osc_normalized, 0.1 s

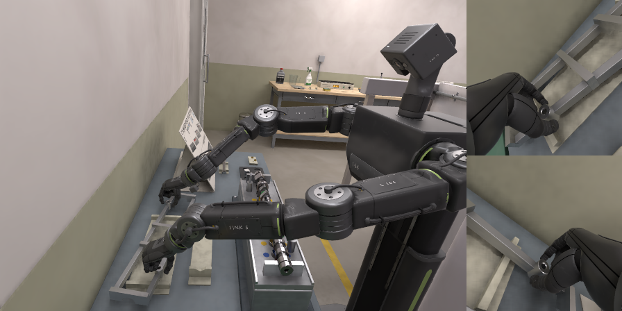R 721 -221 893, 16 -5 -99, 94 -29 17, 15, tips 13 20 105, 13 59 106, 6 37 62, -8 34 55, -18 33 50. L 732 83 892, -1 0 -100, -96 29 1, 15, tips 13 -20 105, 12 -59 106, 6 -36 62, -8 -34 55, -18 -33 50. Base. Camera 679 625 1454, -19 -90 -40, -98 18 8

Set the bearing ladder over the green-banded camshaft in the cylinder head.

[0.000, -0.001, 0.019, 0.000, 0.000, 0.000, 0.80, -0.003, 0.010, 0.000, 0.000, -0.015, 0.000, 0.000, 0.000, 0.000, 0.000, 0.000, 0.000, 0.000, 0.000, 0.000, -0.003, -0.002, 0.019, 0.000, 0.000, 0.000, 0.80, 0.000, -0.010, 0.000, 0.003, 0.014, 0.000, 0.000, 0.000, 0.000, 0.000, 0.000, 0.000, 0.000, 0.000, 0.000, 0.000, 0.000, 0.000]
